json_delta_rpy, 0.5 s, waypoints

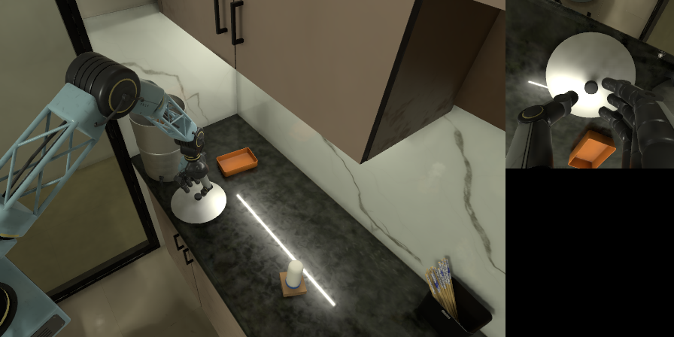R 789 66 96, 0 1 -100, 5 100 1, 52, tips 0 -33 176, 30 29 178, 0 42 178, -30 29 178. Camera 161 -621 1141, 58 39 -72, 56 -83 1

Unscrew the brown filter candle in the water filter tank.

{"arm": {"position": {"x": 11.2, "y": 24.4, "z": 81.9}, "rotation": {"roll": -0.5, "pitch": 0.3, "yaw": -19.8}, "grip": 0.43, "thumb": {"thumb_x": 0.0, "thumb_y": -8.5, "thumb_z": 0.0}, "index": {"index_x": 0.0, "index_y": 10.4, "index_z": 0.5}, "middle": {"middle_x": 0.0, "middle_y": 3.1, "middle_z": -0.2}, "ring": {"ring_x": 0.0, "ring_y": 10.4, "ring_z": 0.5}}}
